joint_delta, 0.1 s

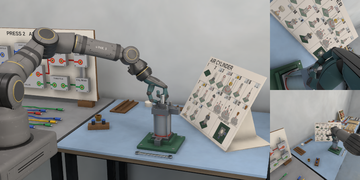R joints -8 64 -63 76 37 39 16, 522 -336 948, -15 -7 -99, 43 -90 0, 0, tips 14 29 91, 15 47 92, 5 38 52. Torso joints 581. Base. Camera -849 -770 1414, 90 35 -27, 35 -94 -2

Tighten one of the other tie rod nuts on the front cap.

R503566449425484604656499t504524482i506476478m500500500 B500500500
